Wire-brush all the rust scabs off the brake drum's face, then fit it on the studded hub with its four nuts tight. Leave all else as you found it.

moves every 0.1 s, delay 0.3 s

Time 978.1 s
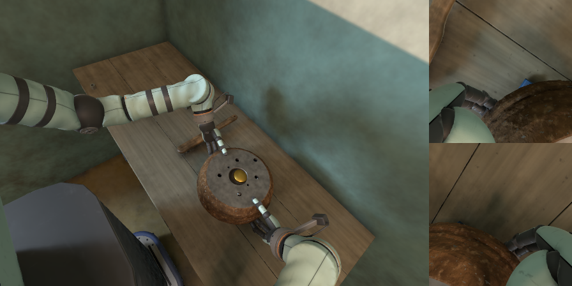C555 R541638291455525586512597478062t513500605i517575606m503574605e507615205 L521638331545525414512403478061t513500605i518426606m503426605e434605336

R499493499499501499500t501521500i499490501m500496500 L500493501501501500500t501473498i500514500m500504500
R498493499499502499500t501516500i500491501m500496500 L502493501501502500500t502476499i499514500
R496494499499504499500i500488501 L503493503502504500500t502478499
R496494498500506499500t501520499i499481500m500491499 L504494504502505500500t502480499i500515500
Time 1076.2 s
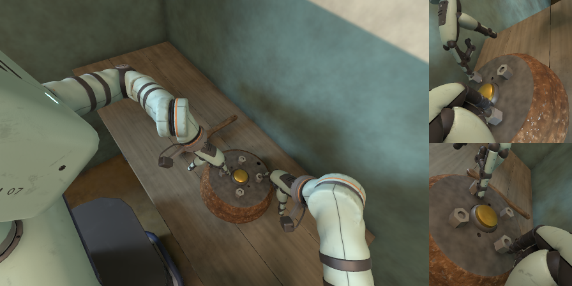C555 R551629300502600497467504594060t513490603i508588603m505536562e557609212 L509629313494600501401494513064t513511603i511404601m505463562e444608372

R507502484i511498501e499504488 L520500508i492510504
R496503478 L520500492i485510504
R482502487 L504501485i486512504
R473499501i508500500 L484498484i492509502
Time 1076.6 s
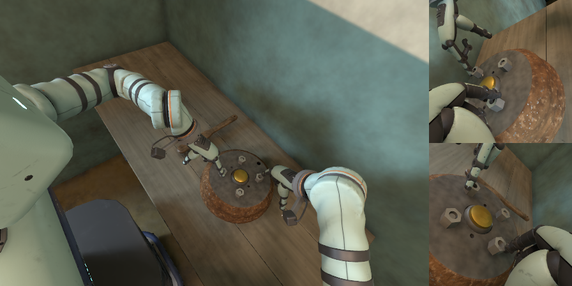C555 R553629299502600496465505593060t513490603i512588604m505536562e557610213 L511629317494600500401494516064t513510603i520404602m505463562e442609372

R484496515i498506498 L476497498i495506501
R501498522i493507498 L481499516e477504508
R516499512i494507498 L499500523i497504501e483506504
R523500497i494505498 L516500519i500498500
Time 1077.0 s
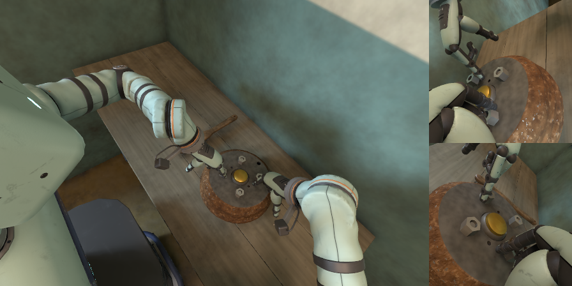C555 R547629299503600496463505593057t513490603i520582606m505536562e557610213 L507629312494600501401494514060t513510603i512413604m505463562e444608372

R514500482i495500499 L521499500i503496499
R497500474i496497501 L517499482i504496499
R482499484 L500498477
R475498500i503499501 L483498480i504496499
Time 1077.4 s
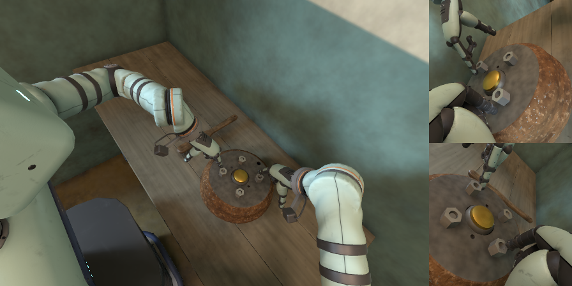C555 R553630301502600495462505592062t513490603i512592602m505536562e557609213 L510630319494600500401494514059t513511603i510415605m505463562e442609372

R483498516i504504499e498505520 L475499497i504499500
R499498524i503509498e498504526 L479499516
R515499515i501515496 L497500523i500498499
R524500499i497512496 L516501519e499505498
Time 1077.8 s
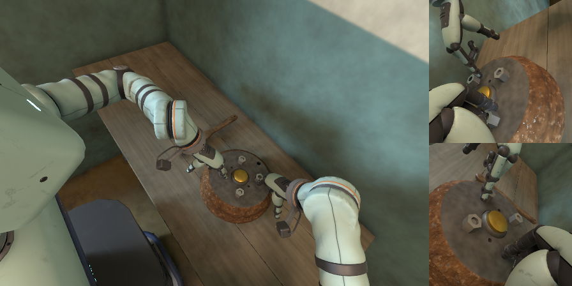C555 R547630299503600496463505593054t513490603i513577607m505536562e557610213 L507629312495600501401494513060t513511603i513413604m505463562e443609372

R515500482i498504498 L522500500e514505492
R498499474i498500500 L517498482
R482498485i499497502 L499497476
R473498501i504494503 L482498479i502496499
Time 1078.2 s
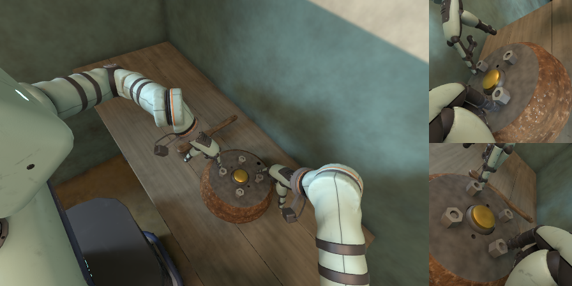C555 R553630299502600495463506593064t513490603i511597600m505536562e557610213 L512630318494600500401494513059t513511603i512415605m505463562e442610372

R478497513i506491505 L474498495
R488498518i507493504 L476497513i501500500
R503498510i508491505 L492497522
R519499498i505492504 L511499523i496503501e495506500
